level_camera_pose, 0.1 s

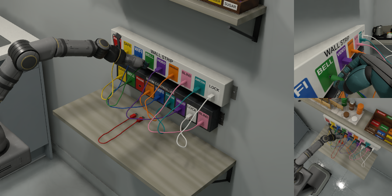R 20 861 1551, 47 59 66, 80 2 -59, 3, tips 14 28 104, 14 48 105, 5 37 53. Base. Camera 1139, 2 55 83, 100 -3 0
R505715638547559566580502441003t500500500i500500500m500500500 B500500500

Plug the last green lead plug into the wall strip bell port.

R505715639552559562576503435000t502511497i502490496
